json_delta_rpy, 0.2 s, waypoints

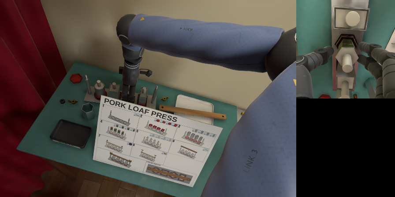R 778 -117 900, 0 0 -100, -100 -7 0, 51, tips 0 -37 177, 15 36 178, -15 36 178. Base. Camera 284 -190 1608, 56 -2 -83, 16 -98 13

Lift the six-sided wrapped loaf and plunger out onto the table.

{"arm": {"position": {"x": 0.0, "y": 0.0, "z": -2.8}, "rotation": {"roll": 0.1, "pitch": -0.1, "yaw": 0.0}, "grip": 0.33, "thumb": {"thumb_x": 0.0, "thumb_y": 0.2, "thumb_z": 0.0}, "index": {"index_x": 0.0, "index_y": -1.0, "index_z": 0.0}, "middle": {"middle_x": 0.0, "middle_y": -0.2, "middle_z": 0.0}}}
